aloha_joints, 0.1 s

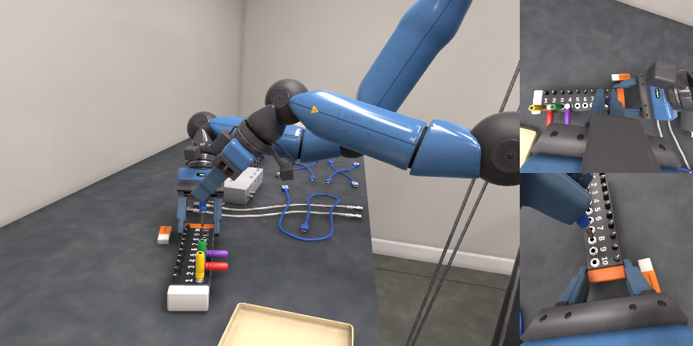R joints 34 18 76 36 -101 82, 517 -354 28, 21 55 -81, 93 -36 0, 60. L joints -53 34 68 -14 -65 23, 528 -302 128, 53 -34 -77, -54 -84 0, 12. Torso joints 692. Camera 733 334 375, -43 -85 -30, -90 43 6
[-0.930, 0.587, 1.184, -0.250, -1.129, 0.397, 0.12, 0.588, 0.321, 1.321, 0.624, -1.758, 1.430, 0.64, 0.692]

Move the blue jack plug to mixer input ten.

[-0.951, 0.614, 1.130, -0.250, -1.102, 0.398, 0.00, 0.586, 0.321, 1.321, 0.622, -1.757, 1.431, 0.51, 0.692]
